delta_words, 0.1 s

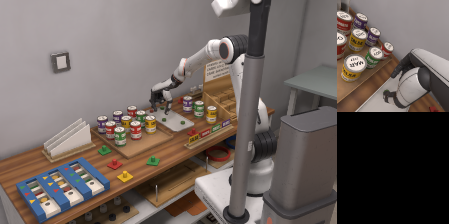R -42 739 1551, -2 100 2, -86 -3 51, 28, tips 21 32 177, 22 100 178, 9 62 105, -14 57 94, -30 56 85. Base. Camera 820, 0 44 90, 100 0 0

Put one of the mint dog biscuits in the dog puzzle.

R right 12 down 26 away 13 tipaway 0 open 1t500500500i500500500m500500500r500500500l500500500 B500500500
